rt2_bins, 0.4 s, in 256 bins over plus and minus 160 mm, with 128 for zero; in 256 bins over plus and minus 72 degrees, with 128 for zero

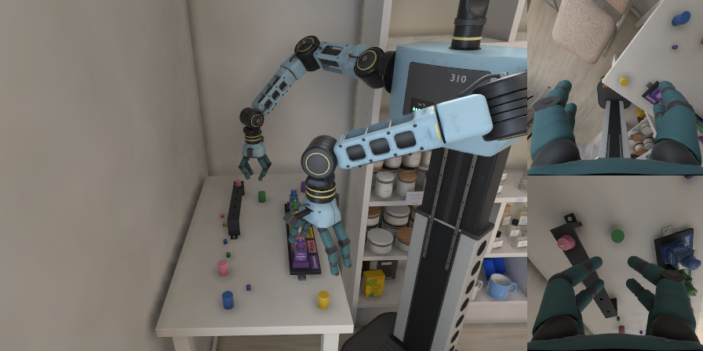R 304 -554 136, 0 1 -100, -57 82 1, 33, tips 18 -24 131, 19 24 131, -19 24 131, -19 -25 131. L 520 0 243, 0 0 -100, 0 -100 0, 112, tips 19 66 131, 19 -66 131, -19 -66 131, -19 66 131. Base. Camera 958 430 741, -51 -73 -46, -81 59 -4

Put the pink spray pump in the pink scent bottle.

0 148 88 113 128 128 159 180 128 128 128 128 128 128 128 128 128 128 128 128 128 128 128 128 128 128 0 128 128 128 128 128 128 128 128 128 128 128 128 128 128 128
